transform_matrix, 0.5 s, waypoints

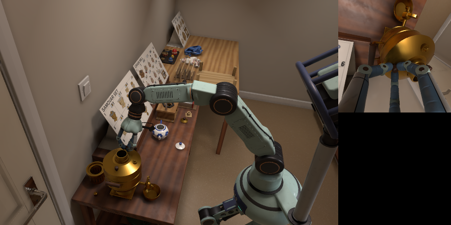R 584 -144 227, 26 28 -92, 54 75 38, 9, tips 0 -13 143, 11 7 143, -10 6 143. Base. Camera 580 656 1039, -17 -78 -61, -98 17 6
matrix: -0.801 0.540 0.260 0.584 0.598 0.750 0.285 -0.144 -0.041 0.383 -0.923 0.227; gripper: 0.009; thumb: 0.000 -0.013 0.143; index: 0.011 0.007 0.143; middle: -0.010 0.006 0.143
base: 0.000 0.000 0.000

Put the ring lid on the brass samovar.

matrix: -0.801 0.540 0.260 0.583 0.597 0.750 0.284 -0.144 -0.041 0.383 -0.923 0.228; gripper: 0.007; thumb: 0.000 -0.014 0.143; index: 0.012 0.007 0.143; middle: -0.011 0.007 0.143
